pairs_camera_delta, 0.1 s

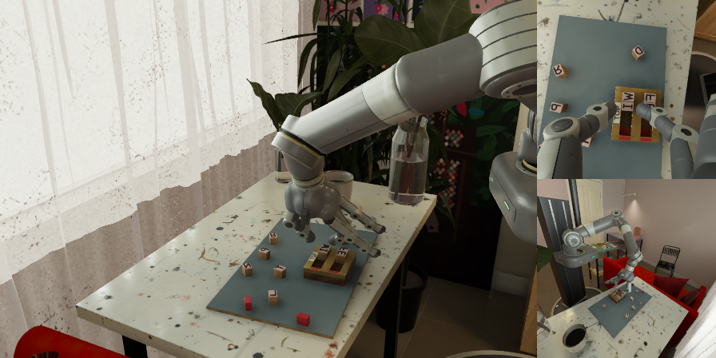R 114 124 1110, 20 68 70, 94 7 -34, 28, tips 0 -27 175, 30 121 160, 0 25 178, -30 120 161. Camera 615, -2 -93 -37

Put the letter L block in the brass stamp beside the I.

position x=-12 y=-1 z=-17 rotation rx=-0.3 ry=-12.1 rz=-4.8 grip=+2 thumb thumb_x=+0 thumb_y=-1 thumb_z=+0 index index_x=+0 index_y=+5 index_z=-4 middle middle_x=+0 middle_y=+1 middle_z=+0 ring ring_x=+0 ring_y=+3 ring_z=-3
